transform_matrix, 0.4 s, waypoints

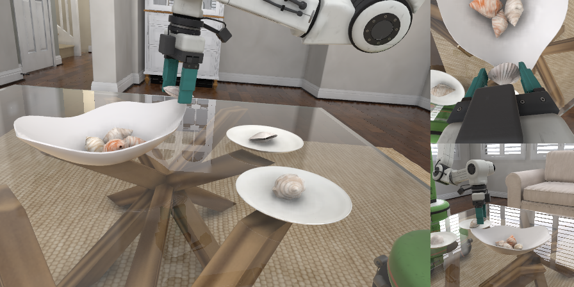R 755 -246 589, 9 -3 -100, 51 -85 8, 70. Camera 700 427 731, -5 -93 -35, -100 3 8
matrix: 0.852 0.515 0.094 0.755 0.519 -0.854 -0.032 -0.246 0.064 0.076 -0.995 0.589; gripper: 0.070

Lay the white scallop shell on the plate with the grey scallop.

matrix: 0.633 0.771 0.074 0.653 0.767 -0.637 0.076 -0.256 0.105 0.009 -0.994 0.585; gripper: 0.065
